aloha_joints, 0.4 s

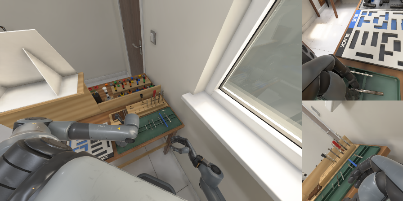R joints -22 30 -31 99 -59 29 155, 363 -19 57, -9 98 -17, 99 6 -16, 30, tips 17 23 123, 26 70 125, 6 70 124, -15 70 121. L joints 11 66 -58 134 48 -100 -109, 304 291 19, 37 31 -88, 93 -10 36, 0, tips 15 -39 123, 24 -55 124, 6 -44 70, -13 -40 62. Torso joints 695. Base. Head 20 48. Camera 124 27 665, 63 23 -74, 34 -94 0
[0.193, 1.160, -1.013, 2.341, 0.831, -1.752, -1.900, 0.00, 0.015, -0.039, 0.123, 0.024, -0.055, 0.124, 0.006, -0.044, 0.070, -0.013, -0.040, 0.062, -0.384, 0.515, -0.545, 1.732, -1.034, 0.514, 2.706, 0.32, 0.017, 0.023, 0.123, 0.026, 0.070, 0.125, 0.006, 0.070, 0.124, -0.015, 0.070, 0.121, 0.695, 0.000, 0.000, 0.000, 0.352, 0.838]

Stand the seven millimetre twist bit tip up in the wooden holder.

[0.185, 1.177, -0.950, 2.357, 0.910, -1.754, -1.860, 0.00, 0.018, -0.047, 0.120, 0.023, -0.047, 0.121, 0.006, -0.044, 0.066, -0.013, -0.041, 0.058, -0.384, 0.515, -0.546, 1.732, -1.034, 0.514, 2.706, 0.32, 0.017, 0.023, 0.124, 0.026, 0.070, 0.125, 0.006, 0.070, 0.125, -0.015, 0.070, 0.121, 0.695, 0.000, 0.000, 0.000, 0.352, 0.838]
